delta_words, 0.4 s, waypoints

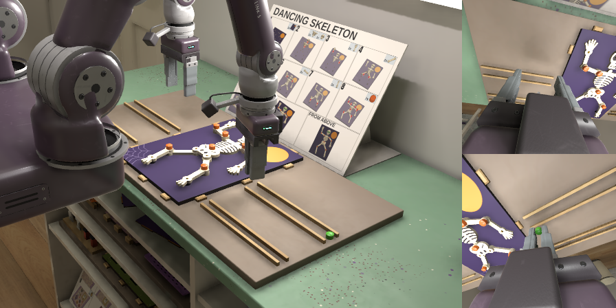R 57 539 982, 0 100 -1, 34 -1 -94, 13. L -110 504 1332, 0 100 -1, 60 0 -80, 70. Base. Camera 610, 1 46 89, 100 -2 0

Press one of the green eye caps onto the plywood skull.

R left 2 down 1 away 124 tipaway 1 cw 14 close 13 L left 46 away 44 tipaway 0 B500500500
